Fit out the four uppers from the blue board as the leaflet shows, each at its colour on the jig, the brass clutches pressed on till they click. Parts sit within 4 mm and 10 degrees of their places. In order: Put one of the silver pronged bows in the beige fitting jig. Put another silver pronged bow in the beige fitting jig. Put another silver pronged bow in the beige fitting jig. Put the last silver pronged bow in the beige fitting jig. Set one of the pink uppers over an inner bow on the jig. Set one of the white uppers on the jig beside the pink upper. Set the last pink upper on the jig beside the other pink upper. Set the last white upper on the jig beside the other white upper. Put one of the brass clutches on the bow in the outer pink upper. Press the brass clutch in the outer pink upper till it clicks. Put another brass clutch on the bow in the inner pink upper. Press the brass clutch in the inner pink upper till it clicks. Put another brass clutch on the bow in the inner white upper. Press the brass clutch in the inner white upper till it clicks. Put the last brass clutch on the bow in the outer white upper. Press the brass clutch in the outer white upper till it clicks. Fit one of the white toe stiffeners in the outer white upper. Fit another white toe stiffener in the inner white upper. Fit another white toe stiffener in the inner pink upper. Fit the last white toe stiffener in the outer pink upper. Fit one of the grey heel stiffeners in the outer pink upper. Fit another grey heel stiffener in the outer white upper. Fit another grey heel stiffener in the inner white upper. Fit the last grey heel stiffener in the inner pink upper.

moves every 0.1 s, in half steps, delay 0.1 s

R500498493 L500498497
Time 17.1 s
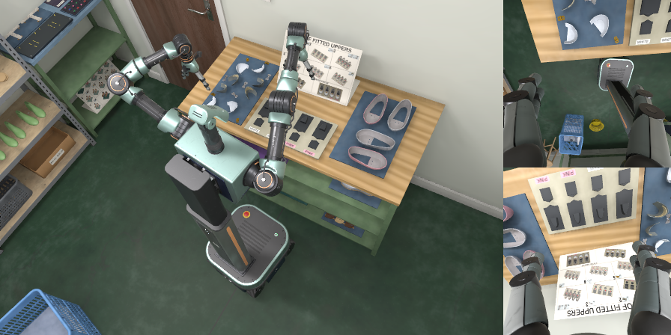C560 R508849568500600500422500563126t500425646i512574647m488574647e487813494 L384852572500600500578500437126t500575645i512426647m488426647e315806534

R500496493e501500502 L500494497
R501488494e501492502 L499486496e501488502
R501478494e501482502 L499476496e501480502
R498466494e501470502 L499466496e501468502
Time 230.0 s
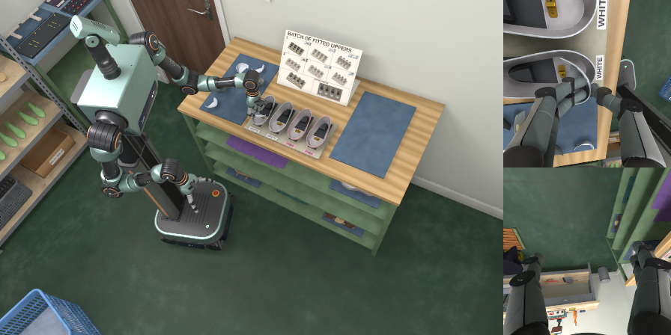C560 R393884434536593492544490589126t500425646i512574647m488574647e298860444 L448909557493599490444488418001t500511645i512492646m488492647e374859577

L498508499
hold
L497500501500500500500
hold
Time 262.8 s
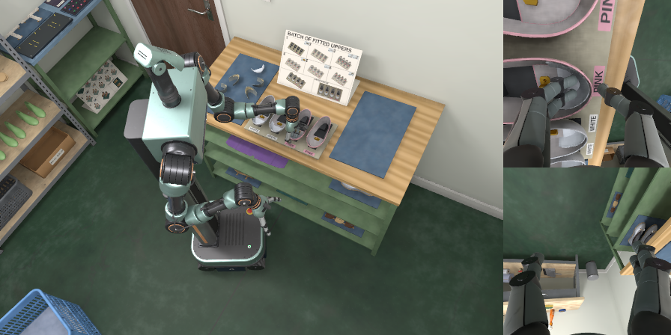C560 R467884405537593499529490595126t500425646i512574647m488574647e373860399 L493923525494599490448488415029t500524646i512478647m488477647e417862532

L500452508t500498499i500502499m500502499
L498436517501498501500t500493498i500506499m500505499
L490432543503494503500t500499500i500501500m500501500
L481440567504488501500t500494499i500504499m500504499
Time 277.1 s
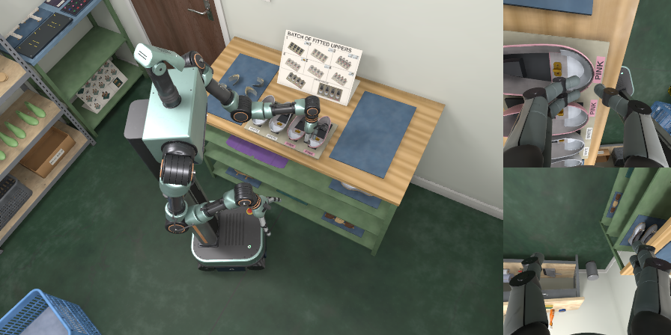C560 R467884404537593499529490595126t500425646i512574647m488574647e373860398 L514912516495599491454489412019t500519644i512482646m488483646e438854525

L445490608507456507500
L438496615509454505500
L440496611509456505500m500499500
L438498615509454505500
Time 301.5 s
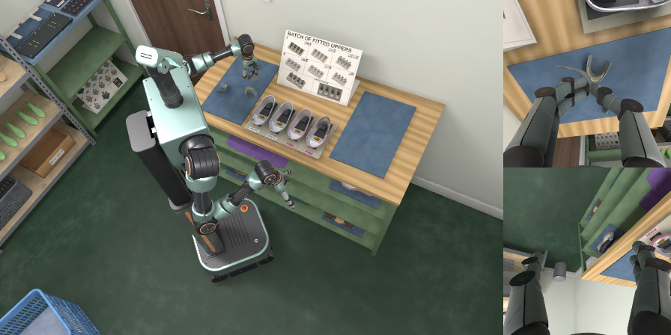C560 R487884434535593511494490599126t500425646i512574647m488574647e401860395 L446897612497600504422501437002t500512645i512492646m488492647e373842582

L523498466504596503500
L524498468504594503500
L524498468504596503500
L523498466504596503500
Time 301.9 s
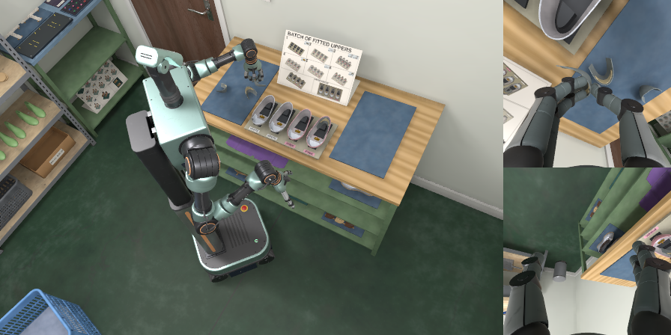C560 R487884434535593511494490599126t500425646i512574647m488574647e401860395 L451897606500600507400500501002t500512645i512492646m488492647e376847577

L523498466506596504500
L523498466507596505500
L523498466507594505500
L523500466507596505500
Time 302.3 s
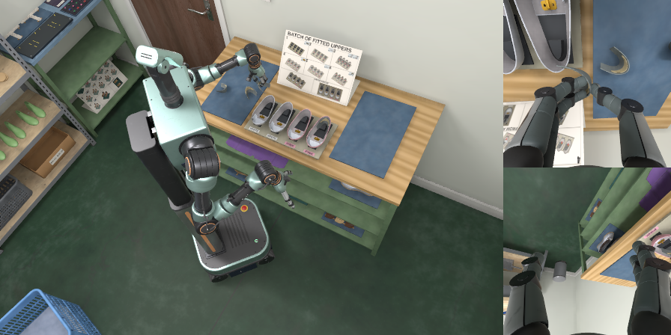C560 R487884434535593511494490599126t500425646i512574647m488574647e401860395 L457897599503599510424496565002t500512645i512492646m488492647e380851571

L523502466508598507500
L524504468510596506500
L524506468510594506500
L521510470511588508500
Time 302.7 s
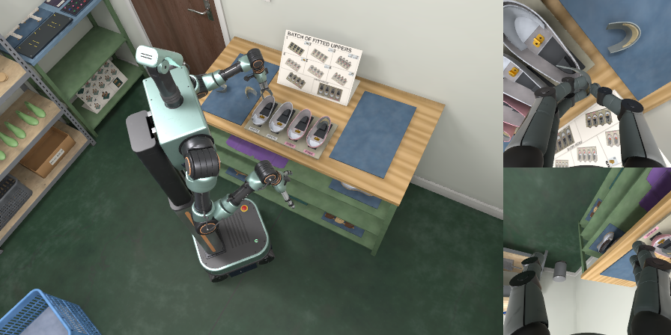C560 R487884434535593511494490599126t500425646i512574647m488574647e401860395 L462898593506599512484489598002t500512645i512492646m488492647e384856563

L518512473509578509500
L514516479507562505500
L512518483506548504500
L504518489504530503500
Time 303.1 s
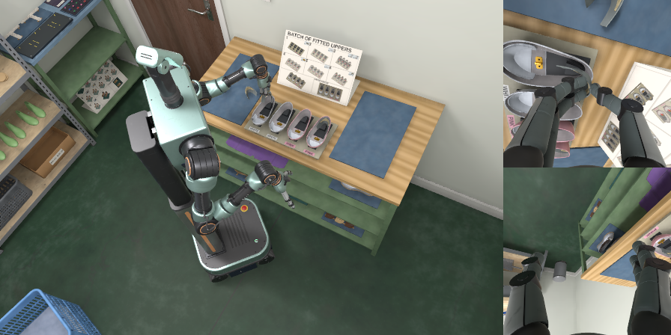C560 R487884434535593511494490599126t500425646i512574647m488574647e401860395 L467901587508599514539483591002t500512645i512492646m488492647e387859556

L502514495503514501500
L499508498
L499502498500502500500
hold
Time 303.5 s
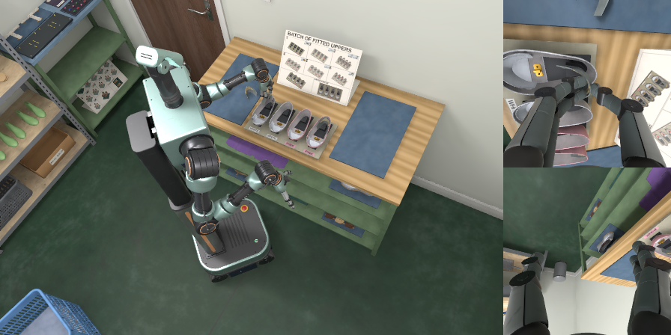C560 R487884434535593511494490599126t500425646i512574647m488574647e401860395 L468904586509598515552482584002t500512645i512492646m488492647e387860553

L497498499
Li500509497m500511495
hold
hold
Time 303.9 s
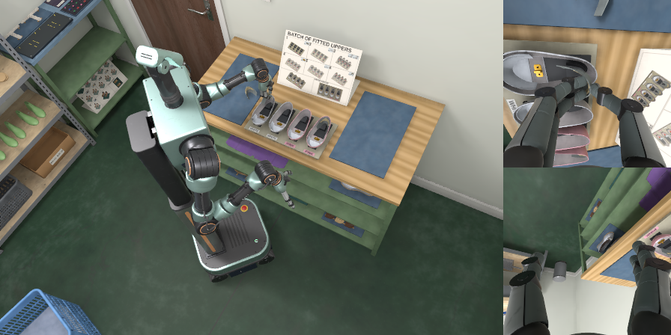C560 R487884434535593511494490599126t500425646i512574647m488574647e401860395 L468905586509598515552482583002t500512645i512492647m488492647e387860553

hold
hold
L498500501
hold
L497498499
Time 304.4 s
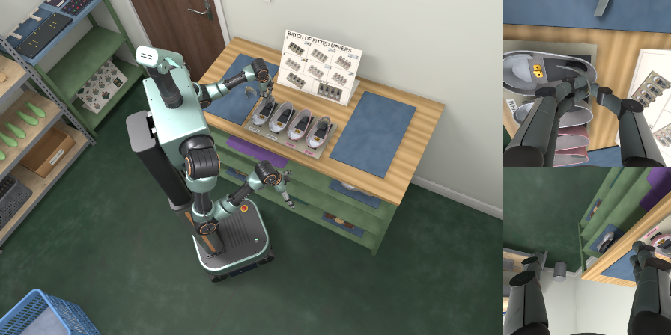C560 R487884434535593511494490599126t500425646i512574647m488574647e401860395 L467905586509598515552482583002t500512645i512492647m488492647e387860553

hold
hold
L497502499500504500500
L497510499503510501500
L497520499503514501500
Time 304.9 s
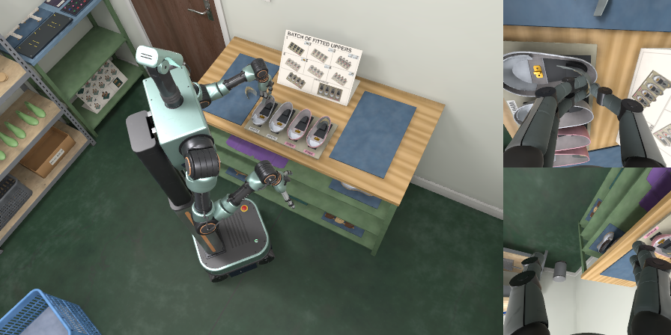C560 R487884434535593511494490599126t500425646i512574647m488574647e401860395 L467905586509598515554482582002t500512645i512492647m488492647e387860553

L496526497503514501500
L496528497502510499500
L496526497
L497520499
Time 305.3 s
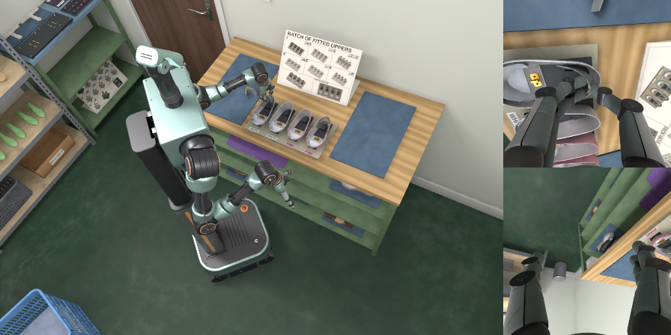C560 R487884434535593511494490599126t500425646i512574647m488574647e401860395 L467911586510598516561481577002t500512645i512492647m488492647e386860552

L500514500500500500500t500491496i500507497m500509496
Lt500497499i500502499m500503499
Lt500501500i500499500m500499500
Lt500502500i500498500m500498500
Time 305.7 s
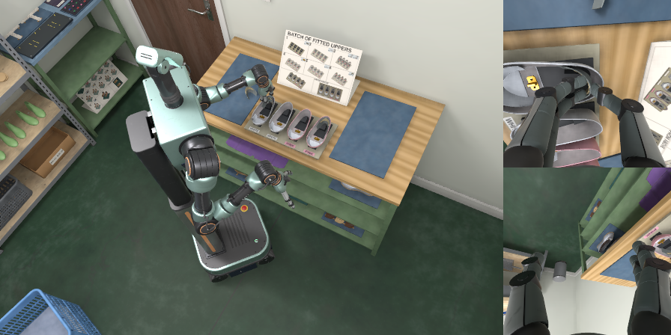C560 R487884434535593511494490599126t500425646i512574647m488574647e401860395 L467914586510598516561481577003t500512645i512492647m488492647e386860551

L497498499t500503500i500497500m500497500
Lt500504500i500496500m500496500
Lt500505500i500493500m500493500
Lt500502500m500495500
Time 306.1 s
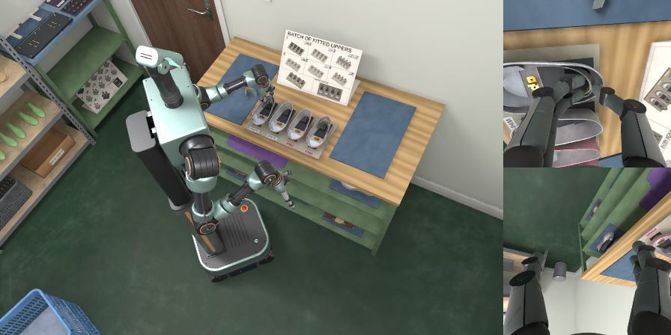C560 R487884434535593511494490599126t500425646i512574647m488574647e401860395 L467914586510598516561481577011t500516646i512488647m488488647e386860551

Li500497500
Lt500499500
hold
L499494498
L500492500
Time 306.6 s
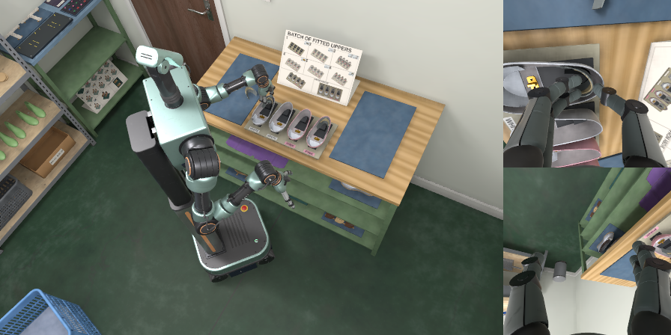C560 R487884434535593511494490599126t500425646i512574647m488574647e401860395 L467914586510598516561481577016t500517646i512484647m488484647e386860551

L501488502
L500486504
hold
L498496501
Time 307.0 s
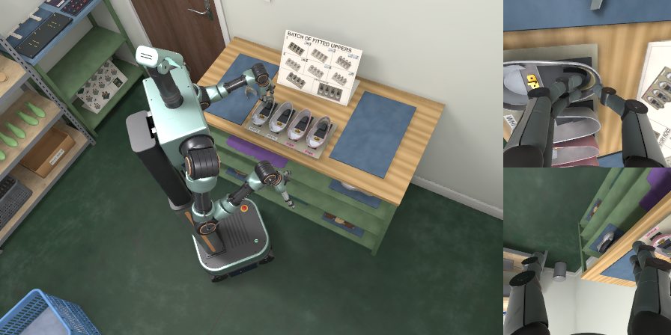C560 R487884434535593511494490599126t500425646i512574647m488574647e401860395 L468912586510598516561481577016t500517646i512484647m488484647e386860552

hold
hold
L497490499t500504500i500496500m500496500
L497484499500498500500
L491484504497492499500
